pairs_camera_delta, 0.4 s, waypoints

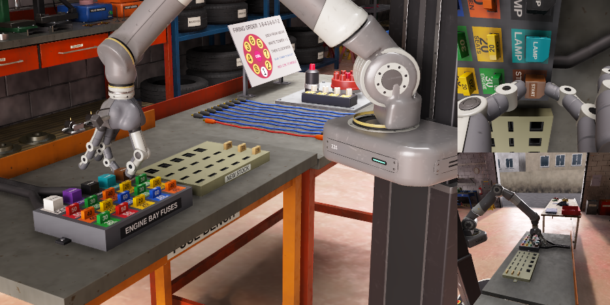R -252 36 1673, -3 95 31, -84 -19 51, 22, tips 0 -22 174, 30 101 174, 0 23 176, -30 108 170. Base. Camera 563, -2 -96 -29

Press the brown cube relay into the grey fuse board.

position x=+0 y=+0 z=+0 rotation rx=-0.3 ry=+0.2 rz=-0.7 grip=+9 thumb thumb_x=+0 thumb_y=-7 thumb_z=+1 index index_x=+0 index_y=+5 index_z=-2 middle middle_x=+0 middle_y=+5 middle_z=+1 ring ring_x=+0 ring_y=+3 ring_z=-2 | base forward=+0 left=+0 turn_left=+0.0
